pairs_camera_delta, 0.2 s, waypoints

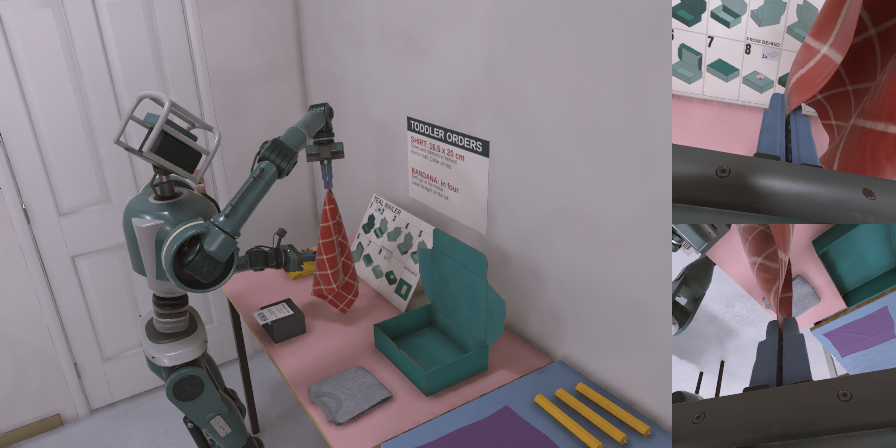R -23 -116 1668, 11 99 8, 99 -11 5, 2. L -59 106 1853, 89 -3 45, 43 37 -82, 2. Base. Camera 1055, -8 -91 -41

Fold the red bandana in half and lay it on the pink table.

R: position x=+1 y=+3 z=-3 rotation rx=+1.0 ry=-1.0 rz=-0.3 grip=-2 | L: position x=-5 y=-10 z=+5 rotation rx=-0.4 ry=+3.2 rz=+4.0 grip=-2 | base forward=+0 left=+0 turn_left=+0.0
